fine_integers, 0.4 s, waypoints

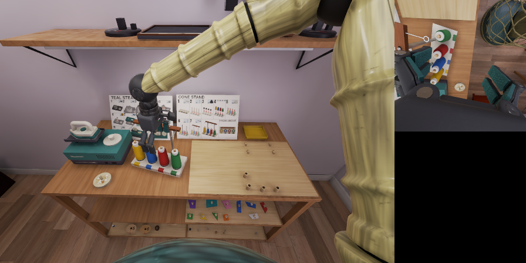R 562 196 307, 1 1 -100, -98 21 -1, 112. Base. Camera 134 5 744, 75 5 -66, 6 -100 0
56157,19625,30726,-19647,24319,-75,11200,0,0,0

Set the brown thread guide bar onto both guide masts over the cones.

55490,19365,30612,-19665,24409,-23,11200,-5,7,-2
